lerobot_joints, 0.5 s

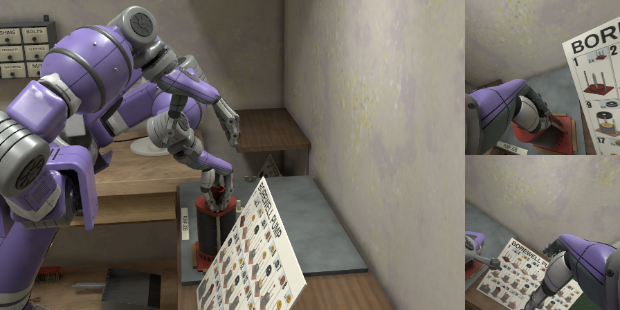R joints 35 121 51 114 117 -88 46, 379 -243 393, 0 0 -100, 100 0 0, 96, tips 15 -12 123, 21 106 124, 4 106 125, -13 107 122. L joints 152 7 -94 114 89 -106 134, 420 -42 176, 0 0 -100, -86 -51 0, 7, tips 16 -35 124, 24 -55 125, 6 -58 126, -10 -43 56. Torso joints 305. Base. Camera 344 -1233 707, 9 94 -33, 99 -10 -3
{"right_j1.pos": 35.2, "right_j2.pos": 121.4, "right_j3.pos": 50.6, "right_j4.pos": 114.5, "right_j5.pos": 116.7, "right_j6.pos": -88.3, "right_j7.pos": 46.1, "right_grip.pos": 100, "right_thumb_x.pos": 14.9, "right_thumb_y.pos": -12.0, "right_thumb_z.pos": 123.1, "right_index_x.pos": 21.1, "right_index_y.pos": 105.6, "right_index_z.pos": 124.2, "right_middle_x.pos": 3.9, "right_middle_y.pos": 106.3, "right_middle_z.pos": 125.3, "right_ring_x.pos": -12.5, "right_ring_y.pos": 106.7, "right_ring_z.pos": 121.6, "left_j1.pos": 151.6, "left_j2.pos": 6.7, "left_j3.pos": -93.6, "left_j4.pos": 114.2, "left_j5.pos": 88.7, "left_j6.pos": -105.5, "left_j7.pos": 133.8, "left_grip.pos": 7, "left_thumb_x.pos": 15.8, "left_thumb_y.pos": -34.7, "left_thumb_z.pos": 124.3, "left_index_x.pos": 23.9, "left_index_y.pos": -55.0, "left_index_z.pos": 125.0, "left_middle_x.pos": 6.2, "left_middle_y.pos": -57.7, "left_middle_z.pos": 125.6, "left_ring_x.pos": -10.1, "left_ring_y.pos": -43.0, "left_ring_z.pos": 55.9, "t1.pos": 304.7, "forward.pos": 0.0, "left.pos": 0.0, "turn_left.pos": 0.0}

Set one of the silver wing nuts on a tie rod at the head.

{"right_j1.pos": 35.3, "right_j2.pos": 121.4, "right_j3.pos": 50.6, "right_j4.pos": 114.5, "right_j5.pos": 116.7, "right_j6.pos": -88.3, "right_j7.pos": 46.1, "right_grip.pos": 100, "right_thumb_x.pos": 14.9, "right_thumb_y.pos": -12.0, "right_thumb_z.pos": 123.1, "right_index_x.pos": 21.1, "right_index_y.pos": 105.6, "right_index_z.pos": 124.3, "right_middle_x.pos": 3.9, "right_middle_y.pos": 106.3, "right_middle_z.pos": 125.3, "right_ring_x.pos": -12.6, "right_ring_y.pos": 106.7, "right_ring_z.pos": 121.6, "left_j1.pos": 151.5, "left_j2.pos": 6.7, "left_j3.pos": -93.7, "left_j4.pos": 114.2, "left_j5.pos": 88.6, "left_j6.pos": -105.4, "left_j7.pos": 133.8, "left_grip.pos": 20, "left_thumb_x.pos": 15.7, "left_thumb_y.pos": -26.7, "left_thumb_z.pos": 124.5, "left_index_x.pos": 24.1, "left_index_y.pos": -63.7, "left_index_z.pos": 125.1, "left_middle_x.pos": 6.9, "left_middle_y.pos": -66.0, "left_middle_z.pos": 125.7, "left_ring_x.pos": -10.1, "left_ring_y.pos": -42.2, "left_ring_z.pos": 58.0, "t1.pos": 304.7, "forward.pos": 0.0, "left.pos": 0.1, "turn_left.pos": 0.0}
